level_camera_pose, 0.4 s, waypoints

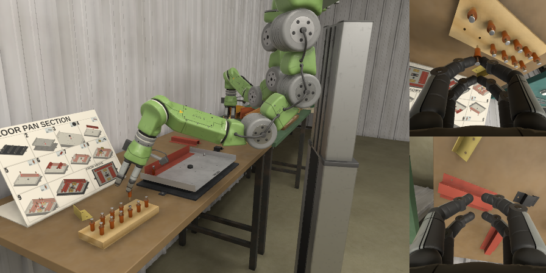R 148 381 1696, 0 100 0, -19 0 -98, 12, tips 18 -14 147, 18 14 146, -18 14 147, -18 -14 147. L -238 398 874, -42 91 1, -1 1 -100, 4, tips 19 9 147, 18 -11 147, -18 -7 146, -18 6 146. Base. Camera 1352, 1 27 96, 100 -2 0
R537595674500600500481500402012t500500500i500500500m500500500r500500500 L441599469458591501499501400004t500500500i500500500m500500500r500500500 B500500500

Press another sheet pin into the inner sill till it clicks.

Rm500501499 L453595506459591507485501401000t500495498i500507497m500506498r500495498
